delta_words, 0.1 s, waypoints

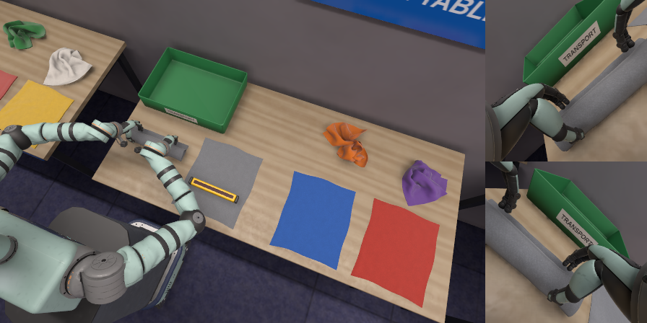R -316 1076 453, -10 99 -1, 37 5 93, 51, tips 12 8 105, 18 71 105, 3 71 105. L -469 1075 516, 6 100 -8, -38 -5 -92, 50, tips 13 -8 105, 18 -71 105, 3 -71 106. Base. Camera 1122, 0 94 34, 100 0 0

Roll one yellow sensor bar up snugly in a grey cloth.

R left 5 up 15 near 10 tipnear 4 tipleft 1 close 1t500501500i500501500m500501500 L left 5 up 15 near 10 tipnear 3 tipleft 2 close 1t500500500i500499501m500499500 B501500500
